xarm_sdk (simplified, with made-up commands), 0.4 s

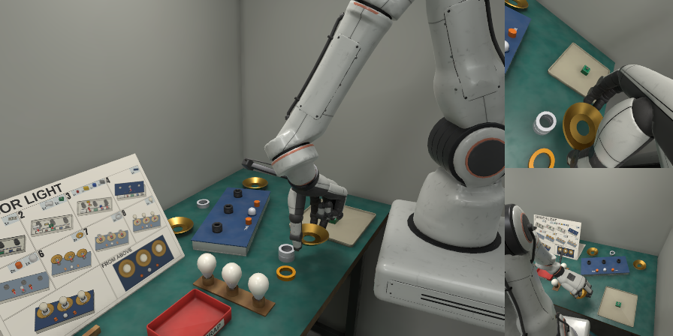R 362 -9 100, 0 -3 -100, -18 -98 3, 89, tips 22 11 177, 34 121 178, 9 122 178, -14 59 83, -31 58 75. Base. Camera 151 775 594, 39 -84 -37, -91 -41 -1
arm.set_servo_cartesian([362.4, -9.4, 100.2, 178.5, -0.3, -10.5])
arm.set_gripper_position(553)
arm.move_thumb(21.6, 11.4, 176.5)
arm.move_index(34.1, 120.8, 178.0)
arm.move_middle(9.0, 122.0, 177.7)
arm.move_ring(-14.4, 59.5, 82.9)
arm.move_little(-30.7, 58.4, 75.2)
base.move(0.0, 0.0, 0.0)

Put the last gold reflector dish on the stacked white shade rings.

arm.set_servo_cartesian([396.9, -15.6, 88.4, 178.8, 0.2, -10.4])
arm.set_gripper_position(463)
arm.move_thumb(21.8, 16.6, 176.6)
arm.move_index(33.8, 118.7, 178.0)
arm.move_middle(9.0, 119.5, 178.0)
arm.move_ring(-14.3, 59.3, 82.6)
arm.move_little(-29.9, 58.1, 75.6)
base.move(-0.1, -0.1, 0.0)
